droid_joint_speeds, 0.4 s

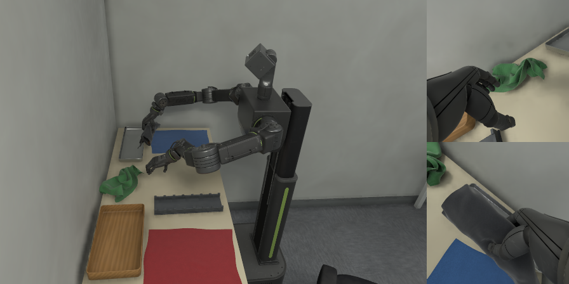R joints 47 56 -48 84 63 -65 22, 577 -355 112, -17 10 -98, 99 0 -17, 10, tips 14 30 103, 17 53 105, 3 52 105, -11 50 102, -24 49 92. L joints 89 30 -115 110 28 -59 110, 536 33 125, 13 -20 -97, -99 0 -14, 60, tips 13 -3 104, 18 -76 106, 3 -76 105, -10 -76 102, -24 -77 91. Torso joints 737. Base. Camera 513 1297 1069, -16 -84 -52, -99 14 7

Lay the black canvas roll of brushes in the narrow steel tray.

[0.07, -0.08, -0.04, -0.15, 0.05, -0.15, -0.07, 1.00, 0.000, 0.000, 0.000, 0.000, 0.000, 0.000, 0.000, 0.000, 0.000, 0.000, 0.000, 0.000, 0.000, 0.000, 0.000, -0.06, -0.11, 0.05, -0.02, -0.02, -0.08, 0.05, 0.25, 0.000, 0.000, 0.000, 0.000, 0.000, 0.000, 0.000, 0.000, 0.000, 0.000, 0.000, 0.000, 0.000, 0.000, 0.000, 0.000, 0.000, 0.000, 0.000]
